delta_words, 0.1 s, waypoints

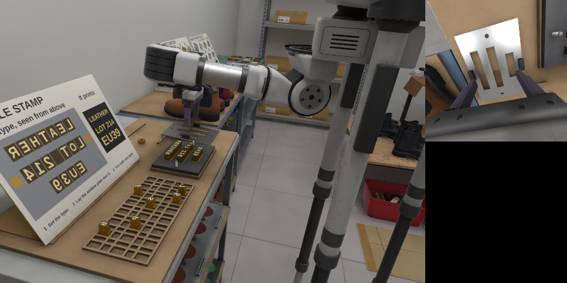R -57 426 1133, -3 100 0, -28 -1 -96, 86. Base. Camera 502, 3 42 91, 100 -6 0

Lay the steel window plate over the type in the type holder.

R right 2 down 6 near 2 ccw 1 B500500500
